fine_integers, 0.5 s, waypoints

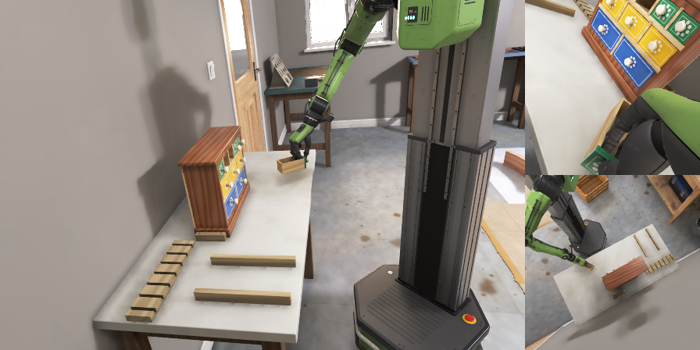R 217 -428 95, 1 1 -100, 99 -16 1, 2, tips 16 33 124, 23 51 125, 3 50 124, -10 41 58. Base. Camera 1078 612 663, -49 -77 -42, -81 58 -11
21663,-42781,9531,23943,20314,270,249,1552,3320,12378,2311,5136,12450,293,5001,12417,-998,4117,5784,0,0,0

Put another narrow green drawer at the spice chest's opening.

36112,-35262,19910,26397,15796,338,0,1757,5385,11646,2081,4139,12002,486,3989,11839,-996,4120,5776,-1,0,2
